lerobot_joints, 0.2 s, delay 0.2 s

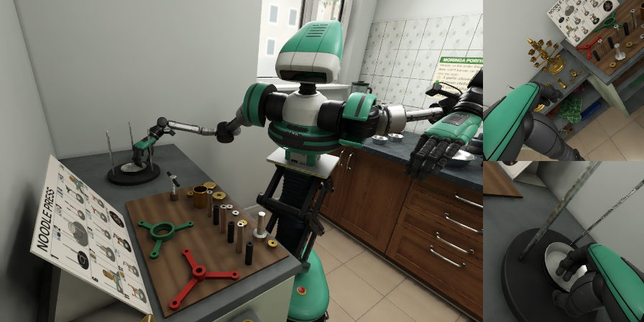R joints -12 44 50 86 74 -66 -42, 378 -642 42, 18 0 -98, 98 0 18, 22, tips 15 28 124, 24 66 125, 6 64 125, -10 40 61, -22 39 56. L joints 79 123 -48 121 128 -72 -25, 322 411 321, 1 0 -100, -87 50 -1, 96, tips 15 12 123, 21 -106 124, 4 -106 125, -13 -107 122, -28 -104 102. Torso joints 233. Base. Camera 1003 339 539, -77 -51 -39, -57 82 5
{"right_j1.pos": -12.4, "right_j2.pos": 43.7, "right_j3.pos": 50.3, "right_j4.pos": 85.9, "right_j5.pos": 74.3, "right_j6.pos": -66.1, "right_j7.pos": -41.6, "right_grip.pos": 23, "right_thumb_x.pos": 14.6, "right_thumb_y.pos": 28.0, "right_thumb_z.pos": 123.7, "right_index_x.pos": 24.2, "right_index_y.pos": 65.8, "right_index_z.pos": 124.8, "right_middle_x.pos": 6.0, "right_middle_y.pos": 64.5, "right_middle_z.pos": 124.9, "right_ring_x.pos": -9.8, "right_ring_y.pos": 40.1, "right_ring_z.pos": 61.4, "right_little_x.pos": -21.9, "right_little_y.pos": 39.2, "right_little_z.pos": 55.6, "left_j1.pos": 78.9, "left_j2.pos": 122.8, "left_j3.pos": -48.1, "left_j4.pos": 121.1, "left_j5.pos": 128.0, "left_j6.pos": -71.7, "left_j7.pos": -24.9, "left_grip.pos": 100, "left_thumb_x.pos": 15.1, "left_thumb_y.pos": 12.0, "left_thumb_z.pos": 123.1, "left_index_x.pos": 21.1, "left_index_y.pos": -105.7, "left_index_z.pos": 124.2, "left_middle_x.pos": 4.0, "left_middle_y.pos": -106.2, "left_middle_z.pos": 125.3, "left_ring_x.pos": -12.5, "left_ring_y.pos": -106.9, "left_ring_z.pos": 121.5, "left_little_x.pos": -28.1, "left_little_y.pos": -104.4, "left_little_z.pos": 102.2, "t1.pos": 233.1, "forward.pos": 0.0, "left.pos": 0.0, "turn_left.pos": 0.0}

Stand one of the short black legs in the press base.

{"right_j1.pos": -13.1, "right_j2.pos": 44.1, "right_j3.pos": 51.9, "right_j4.pos": 87.1, "right_j5.pos": 74.5, "right_j6.pos": -67.5, "right_j7.pos": -40.7, "right_grip.pos": 23, "right_thumb_x.pos": 15.0, "right_thumb_y.pos": 28.2, "right_thumb_z.pos": 124.8, "right_index_x.pos": 24.1, "right_index_y.pos": 66.2, "right_index_z.pos": 125.2, "right_middle_x.pos": 6.0, "right_middle_y.pos": 65.3, "right_middle_z.pos": 125.6, "right_ring_x.pos": -9.7, "right_ring_y.pos": 40.0, "right_ring_z.pos": 64.6, "right_little_x.pos": -20.9, "right_little_y.pos": 39.2, "right_little_z.pos": 57.6, "left_j1.pos": 78.9, "left_j2.pos": 122.8, "left_j3.pos": -48.1, "left_j4.pos": 121.1, "left_j5.pos": 128.0, "left_j6.pos": -71.7, "left_j7.pos": -24.9, "left_grip.pos": 100, "left_thumb_x.pos": 15.1, "left_thumb_y.pos": 12.0, "left_thumb_z.pos": 123.1, "left_index_x.pos": 21.1, "left_index_y.pos": -105.7, "left_index_z.pos": 124.2, "left_middle_x.pos": 3.9, "left_middle_y.pos": -106.2, "left_middle_z.pos": 125.3, "left_ring_x.pos": -12.6, "left_ring_y.pos": -106.9, "left_ring_z.pos": 121.5, "left_little_x.pos": -28.2, "left_little_y.pos": -104.4, "left_little_z.pos": 102.2, "t1.pos": 233.1, "forward.pos": 0.0, "left.pos": 0.0, "turn_left.pos": 0.0}
